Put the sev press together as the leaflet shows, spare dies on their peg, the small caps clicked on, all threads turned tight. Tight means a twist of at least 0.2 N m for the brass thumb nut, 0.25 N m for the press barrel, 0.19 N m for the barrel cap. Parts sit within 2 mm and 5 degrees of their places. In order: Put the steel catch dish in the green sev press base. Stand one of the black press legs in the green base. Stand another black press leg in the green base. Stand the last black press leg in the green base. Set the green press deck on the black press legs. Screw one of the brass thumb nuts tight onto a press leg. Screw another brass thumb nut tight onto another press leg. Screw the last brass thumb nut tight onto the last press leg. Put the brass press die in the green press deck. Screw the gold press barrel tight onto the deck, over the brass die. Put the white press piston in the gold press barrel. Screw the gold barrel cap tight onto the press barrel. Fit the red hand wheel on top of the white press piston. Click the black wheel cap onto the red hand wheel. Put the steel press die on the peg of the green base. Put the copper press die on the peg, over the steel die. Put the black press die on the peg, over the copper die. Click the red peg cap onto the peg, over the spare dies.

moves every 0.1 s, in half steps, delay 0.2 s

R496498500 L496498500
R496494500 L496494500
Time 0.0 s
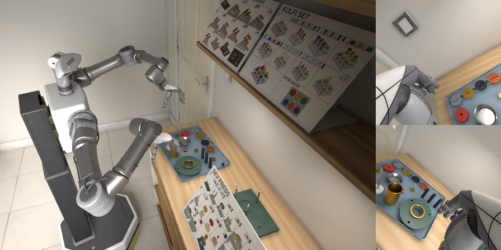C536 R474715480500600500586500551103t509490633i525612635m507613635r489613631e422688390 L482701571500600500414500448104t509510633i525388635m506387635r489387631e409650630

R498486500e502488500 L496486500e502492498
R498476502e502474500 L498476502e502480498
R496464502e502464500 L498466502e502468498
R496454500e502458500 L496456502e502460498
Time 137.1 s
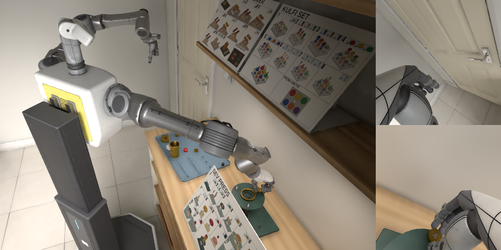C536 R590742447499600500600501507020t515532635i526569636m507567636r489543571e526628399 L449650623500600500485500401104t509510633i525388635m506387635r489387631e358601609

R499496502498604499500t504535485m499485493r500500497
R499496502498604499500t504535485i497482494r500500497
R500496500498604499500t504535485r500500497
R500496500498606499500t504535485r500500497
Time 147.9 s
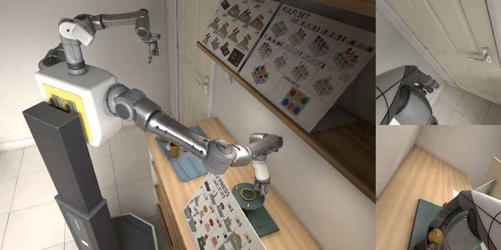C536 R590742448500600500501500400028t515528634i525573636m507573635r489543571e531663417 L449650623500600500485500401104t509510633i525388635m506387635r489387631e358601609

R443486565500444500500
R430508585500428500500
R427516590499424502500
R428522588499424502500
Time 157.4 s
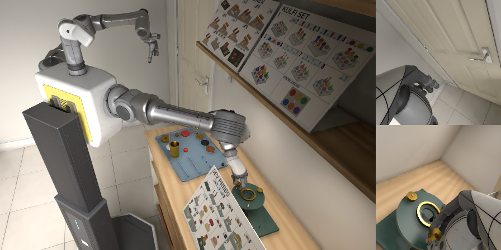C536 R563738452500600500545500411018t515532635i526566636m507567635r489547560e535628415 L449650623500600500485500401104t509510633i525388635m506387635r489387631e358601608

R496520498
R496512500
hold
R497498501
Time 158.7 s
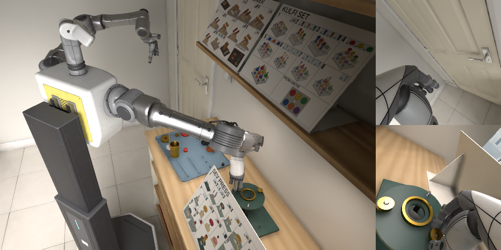C536 R563742452500600499471499404016t516533634i526566636m506567635r489547560e536642418 L450650623500600500485500401104t509510633i525388635m506387635r489387631e358601608

R496498500501608498500t502521493
R496498500503606499500t502521493
R496498500502608501500t502521493
R496498500502606501500t502521493
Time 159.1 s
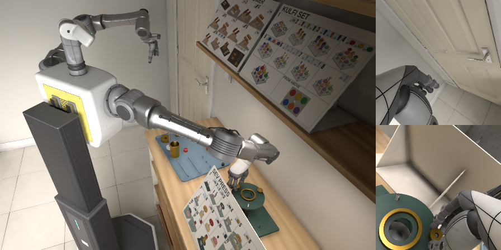C536 R563742452500600499412500452017t516533634i526566636m506566635r489547560e535648417 L450650623500600500485500401104t509510633i525388635m506387635r489387631e358601608

R496498500501606498500t502522493e472516451
R496498500501606498500t502522493
R496498500501608498500t502522493m500492497
R496498500503608499500t502522493
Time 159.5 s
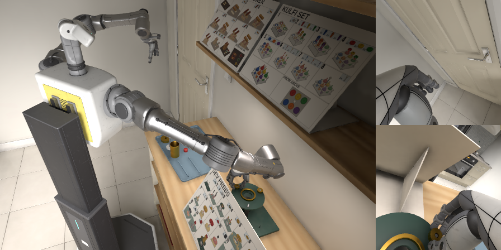C536 R563742452500600499404500526017t516533634i526566636m506566635r489547560e530651409 L449650623500600500485500401104t509510633i525388635m506387635r489387631e358601608

R497498501501606498500t502522493
R497498501501606498500t502523493
R496498500502600496500t502523493
R496498500502566496500t502523493
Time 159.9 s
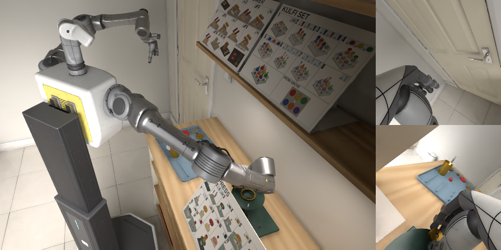C536 R563742452499600499449500586017t516532634i526566636m506566635r489547560e521648394 L449650623500600500485500401104t509510633i525388635m506387635r489387631e358601609

Rt502523493
Rt502522492
R497498501501498498500t502522492
Rt501517495i498490497m500494498
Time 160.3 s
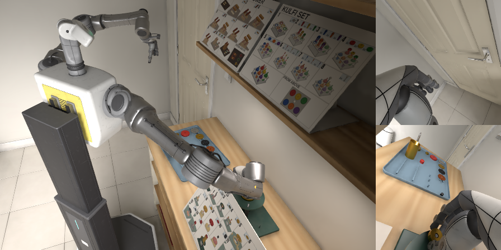C536 R563742452500600500485500599017t516533635i526565636m506566635r489547560e514644385 L449650623500600500485500401104t509510633i525388635m506387635r489387631e358601608

Rt500506499i499497499m500498499
R497498501500496500500t500499500i500501500m500501500
R497498501500492500500
R497498501500484500500i500501500m500501500
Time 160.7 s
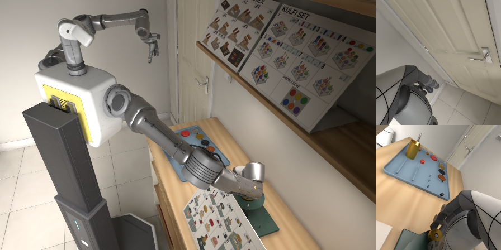C536 R563742452500600500485500599018t515532635i526566636m506566635r489547560e514645385 L449650623500600500485500401104t509510633i525388635m506387635r489387631e358601608

R496498498500450500500t500500499i500501500m500501500e524520531
R496496500500412500500t500498500i500503500m500503500
R497494501500390500500t499496500i500506500m500506500r500499503
R499492502500386500500m500505500r500499505
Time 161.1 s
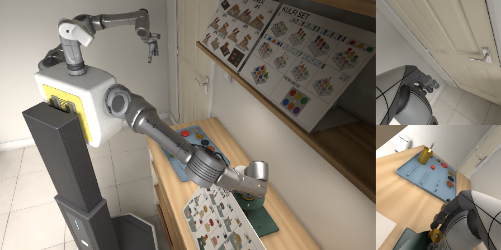C536 R563743452500600500461500592022t515529634i526568636m506568635r489547560e516646388 L449650623500600500485500401104t509510633i525388635m506387635r489387631e358601608

R498494499497386501500t500498500m500502500r500499506
R499496497497386501500r500499506
R497496496497386501500i499500500r500499505
R496496498498386499500t500501500r500498504
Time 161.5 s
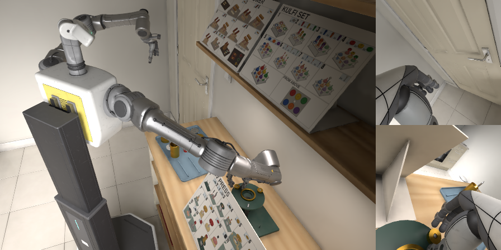C536 R563742453500600501407500536030t515527634i526573636m506573635r489546566e527650403 L450650623500600500485500401104t509510633i525388635m506387635r489387631e358601609

R496494498498386499500t500502500
R496494498496386500500
R496496498496386500500
R497498501498386499500e512484520
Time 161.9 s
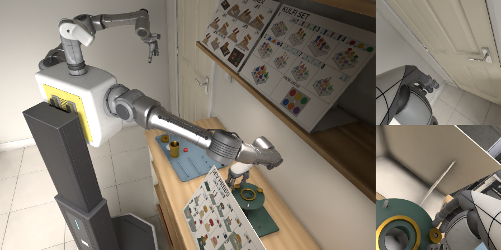C536 R563742452500600501409501458029t515528634i525573636m506572635r489543571e534649414 L449650623500600500485500401104t509510633i525388635m506387635r489387631e358601608

R498496499498386499500
R496496498498386499500
R496498498498386499500
R496500500500386500500
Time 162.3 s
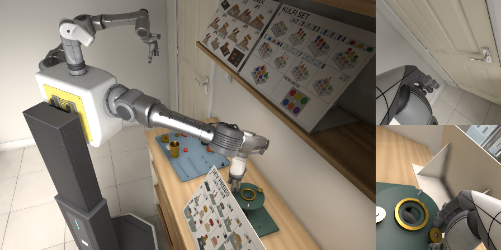C536 R563742452500600500468500405028t515528634i525573636m506572635r489543571e536644418 L449650623500600500485500401104t509510633i525388635m506387635r489387631e358601608

R497500501500386500500
R498500499500394500500i501501500
R496500498500432500500
Ri501502500
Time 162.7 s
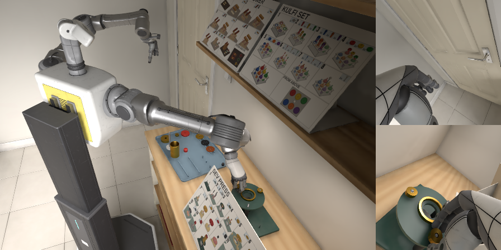C536 R563742453500600500546500411027t515528634i525571635m506572635r489543571e536634416 L449650623500600500485500401104t509510633i525388635m506387635r489387631e358601608

R498498499501496498500
hold
hold
R496498498500502500500t500502500i500500501m500499500
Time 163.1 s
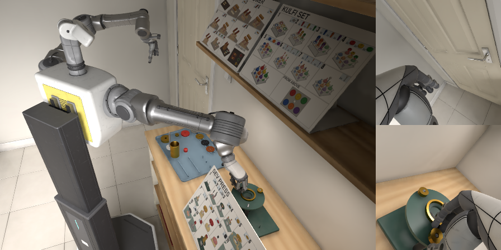C536 R563742452500600500564500423027t515528634i526572635m506572635r489543571e535629415 L449650623500600500485500401104t509510633i525388635m506387635r489387631e358601608

R496498498500504500500t501505500i500496500m500496500
R496498498500506500500t501505500i500495500m500496500
R498498499500506500500t501505500i500494500m500495500
R498498499500504500500t500499500i500499500m500495500
R498498499500512500500m500498500
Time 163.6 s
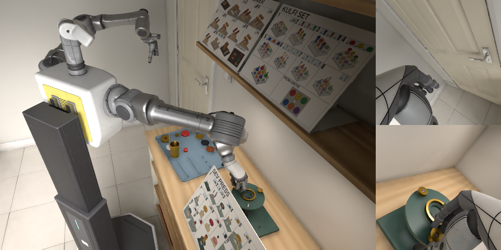C536 R563742452500600500562500421021t515531635i526569635m506569635r489543571e535629415 L449650623500600500485500401104t509510633i525388635m506387635r489387631e358601608

R498498499500548500500t501510497i499495498m500498498
R497498501500588500500t502519495i499491498m500495497r500500497
R497500501500608500500t503523493i498490497m500492496
R498498499500612500500t502523493i498489497m500491497r500500497
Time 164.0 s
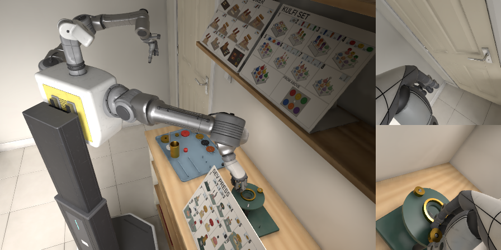C536 R563742452500600500549500413021t515530635i526568635m506567635r489543571e536632415 L449650623500600500485500401104t509510633i525388635m506387635r489387631e358601608

R498498499500614500500t502522492r500500497
R498498499500614500500t502522493i498488496r500500497
R496498498500614500500t502522493r500500497
R496498498500614500500t502521493m499491496r500501497
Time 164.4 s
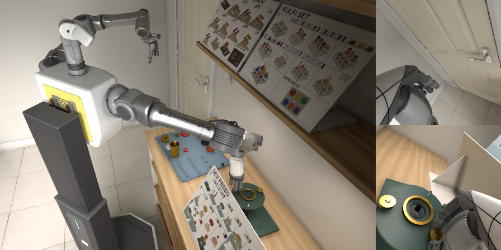C536 R563743453500600500474500403018t516533634i526567636m507567635r489543567e536642418 L449650623500600500485500401104t509510633i525388635m506387635r489387631e358601608

R496498498500614500500t502522493r500501497e486538484
R496498498500614500500t502522493r500501497
R496498498501612498500t502522493r500501498
R495498497501612498500t502522493m500493497
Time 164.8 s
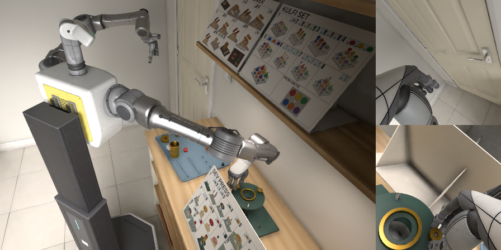C536 R563743453500600499412500452017t516533634i526567636m506566635r489544563e535649416 L450650623500600500485500401104t509510633i525388635m506387635r489387631e358601608

R495498497503614499500t502522493r500502499
R494498499503614499500t502522492e458502430
R496498500503614499500t502522492
R494498499503614499500t502522492
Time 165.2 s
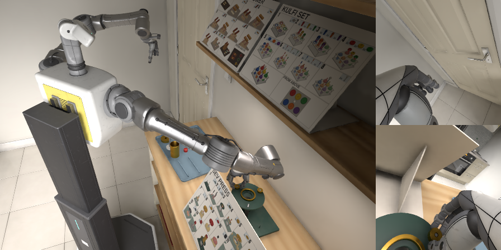C536 R563743452500600499405500530017t516533634i525567635m506566635r489546561e529651406 L449650623500600500485500401104t509510633i525388635m506387635r489387631e358601608

R494498499501614498500t502523492
R496496500501606498500t502523493i499489497
R496496500503568499500t502522493
R496496500503528499500t502523492
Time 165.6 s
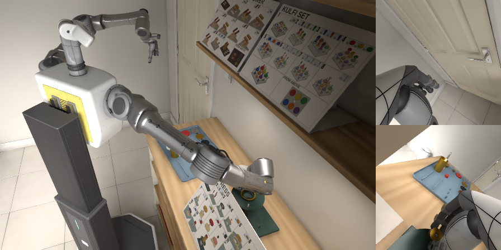C536 R563743452500600499456501590017t516532634i525567635m506566634r489547560e519647391 L449650623500600500485500401104t509510633i525388635m506387635r489387631e358601608

Rt502523493
Rt502523493
Rt501517495i498492497m500495498
R493496501501496498500t500506498i499497499m500498499
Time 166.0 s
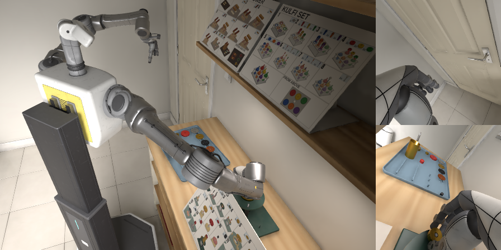C536 R563743452499600500485500599017t516533634i527567636m506566635r489547560e514645385 L449650623500600500485500401104t509510633i525388635m506387635r489387631e358601608

Rt500499500i500501500m500501500
R495498502500492500500
R496498500500484500500i500501500m500501500
R497496501500448500500t500500499i500501500m500501500
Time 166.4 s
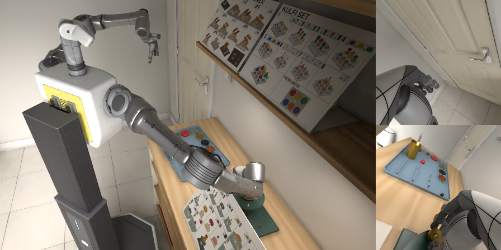C536 R563743452500600500484500599020t515531634i526567636m506567635r489547560e514645385 L449650623500600500485500401104t509510633i525388635m506387635r489387631e358601608

R497494501500412500500t500499499i500503500m500503500
R499494502500392500500t500497499i500504500m500504500
R498494499498388499500m500503500e555526579
R498494499498386499500t500498500m500501500
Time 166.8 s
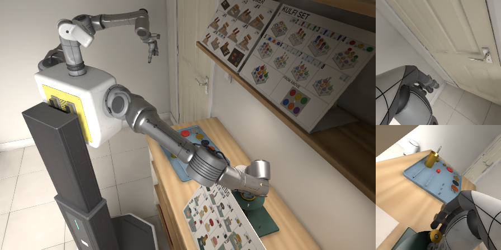C536 R563742453500600501451500587023t515529634i526569636m506568635r489547560e519647391 L449650623500600500485500401104t509510633i525388635m506387635r489387631e358601608

R496496498497386501500
R496496498497386501500t500499501i500501500r500499501
R496496498496386500500t500501500m500501500r500498505
R498496499496384498500t500502500r500499506
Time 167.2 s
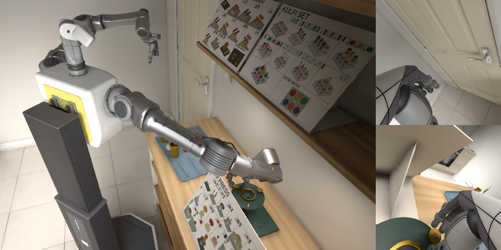C536 R563742453500600501404500526029t515527634i526572636m506571635r489547560e529651406 L450650623500600500485500401104t509510633i525388635m506387635r489387631e358601608

R498494499498386499500r500499506
R498496499497386501500r500499505
R496496498497386501500t500501500r500498504
R496496498498386499500r500499503
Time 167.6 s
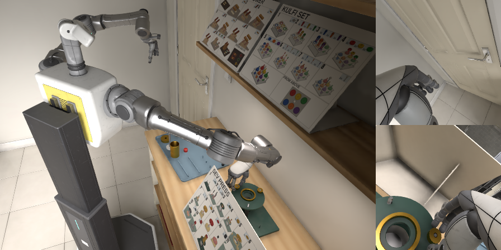C536 R563742453500600501414501449028t515528634i526573636m506572635r489545566e534648416 L449650623500600500485500401104t509510633i525388635m506387635r489387631e358601608

R496496498498386499500
R498498499498386499500
R498500499498386499500
R498500499501388498500
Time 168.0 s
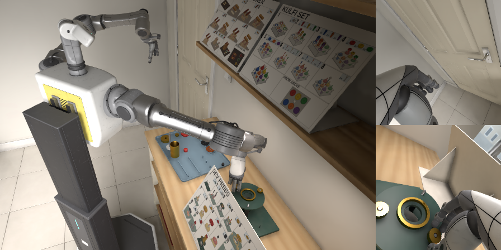C536 R563742452500600500478500403028t515529634i526573636m506572635r489543571e536641418 L449650623500600500485500401104t509510633i525388635m506387635r489387631e358601608

R498500499501394498500i500501500
R496500498500432500500i500502500
R496500500500474500500
R496500498500496500500
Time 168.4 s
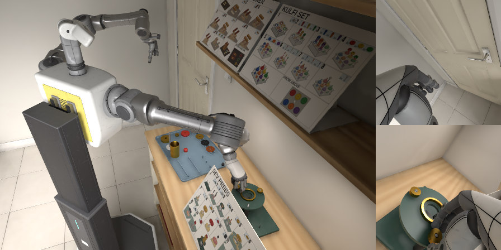C536 R563742452500600500554500416027t515529634i526571635m506572635r489543571e536631415 L449650623500600500485500401104t509510633i525388635m506387635r489387631e358601608

hold
Rt500501500i500500501m501499500
R496498498500502500500t501504500i500496500m501496500
R496498498500504500500
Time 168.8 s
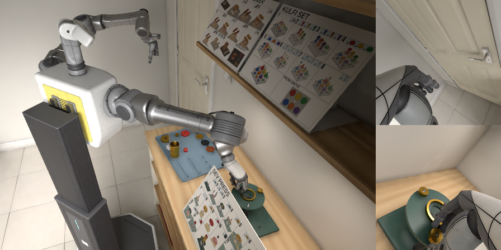C536 R563743452500600500564500423027t515529634i526572635m506572635r489543571e535629415 L449650623500600500485500401104t509510633i525388635m506387635r489387631e358601608

R498498499500506500500t501504501i500494500m500496501
R498498499500506500500t500499500i500498500m500501500
R497498501501506498500t500507498i499497499m499497499
R497498501501512498500t501515495i499494498m499493497r500500497
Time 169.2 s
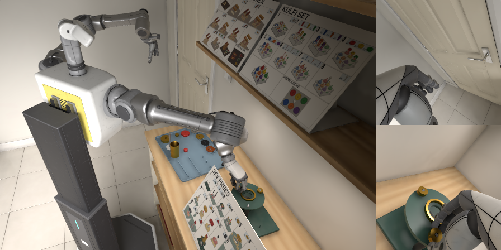C536 R563743452500600500562500421021t515531634i526568635m507569635r489543571e535629415 L449650623500600500485500401104t509510633i525388635m506387635r489387631e358601608

R498498499500546500500t502518495i499493498m499492497
R498496499500586500500t501513497i499494498m500494498r500500497
R498496499500608500500t501515496i499493498m500493498r500500497
R498498499500614500500t501517495i498491497m500493497r500500497
